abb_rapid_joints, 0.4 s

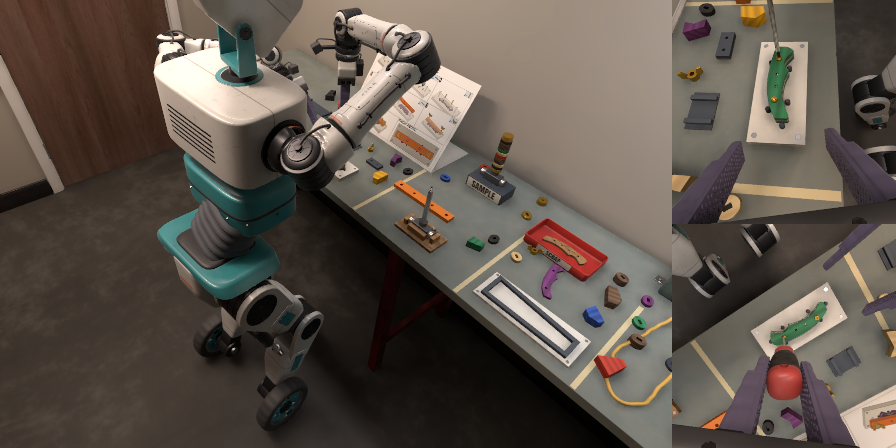R joints 119 9 -105 89 -60 82 120, 422 13 204, 0 0 -100, 72 70 0, 33. L joints 63 66 -71 115 101 -62 -42, 412 161 70, 6 -57 -82, -99 -10 0, 90. Torso joints 324. Base. Camera -446 -780 889, 53 49 -70, 71 -71 5
T_ROB_R: MoveAbsJ [119.4,8.7,-105.0,88.6,-60.3,81.8,119.6], vmax, fine, tool0;
T_ROB_R: g_MoveTo 32.7;
T_ROB_L: MoveAbsJ [63.0,66.0,-70.7,115.5,100.8,-62.1,-42.2], vmax, fine, tool0;
T_ROB_L: g_MoveTo 90.1;
Set_torso [323.5];
Set_base [0.0,0.0,0.0];

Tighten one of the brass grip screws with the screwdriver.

T_ROB_R: MoveAbsJ [115.9,9.1,-100.3,87.9,-64.1,85.7,88.1], vmax, fine, tool0;
T_ROB_R: g_MoveTo 0.0;
Set_base [0.0,-0.1,0.0];
